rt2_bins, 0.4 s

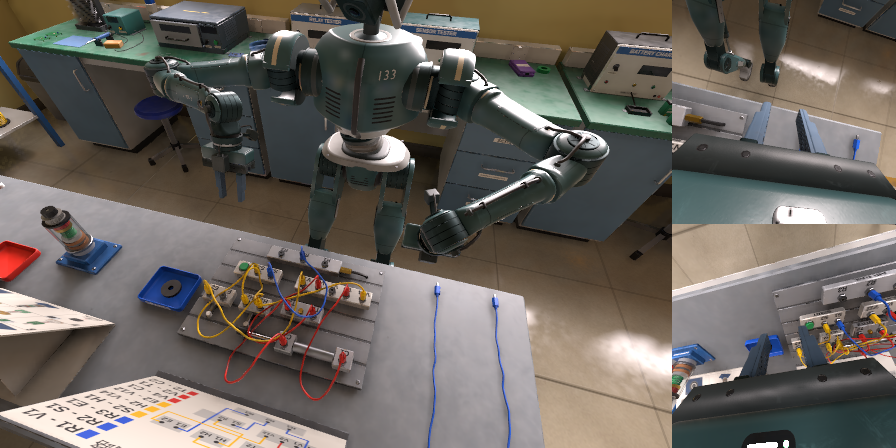R 371 -258 177, 29 0 -96, 0 100 0, 40. L 367 223 133, -53 -4 -85, -3 100 -2, 36. Base. Camera 860 141 710, -65 -17 -74, -27 96 1

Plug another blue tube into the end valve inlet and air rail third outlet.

0 128 128 128 128 128 128 161 149 169 95 126 178 129 169 128 128 128
